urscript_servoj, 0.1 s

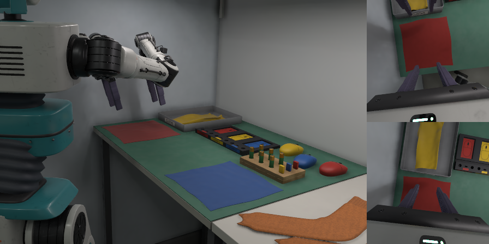R joints 73 28 -52 62 46 -105 76, 628 -322 125, 14 -22 -97, -83 -56 1, 59. L joints 89 -11 -86 57 84 -78 12, 521 -161 125, 15 -22 -97, -83 -56 0, 59. Torso joints 340. Base. Camera -922 -495 474, 96 4 -27, 5 -100 2
servoj([1.2694, 0.4818, -0.9014, 1.0842, 0.8021, -1.8357, 1.3271]) # right
rq_move(137) # right
servoj([1.5529, -0.1860, -1.5030, 0.9960, 1.4640, -1.3628, 0.2118]) # left
rq_move(138) # left
set_torso([0.340])
set_base([0.000, 0.000, 0.0000])

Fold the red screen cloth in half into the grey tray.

servoj([1.2364, 0.4836, -0.9033, 1.0780, 0.7903, -1.7998, 1.3267]) # right
rq_move(147) # right
servoj([1.5179, -0.1911, -1.5185, 0.9857, 1.4407, -1.3355, 0.2077]) # left
rq_move(146) # left
set_base([0.000, 0.000, -0.0003])
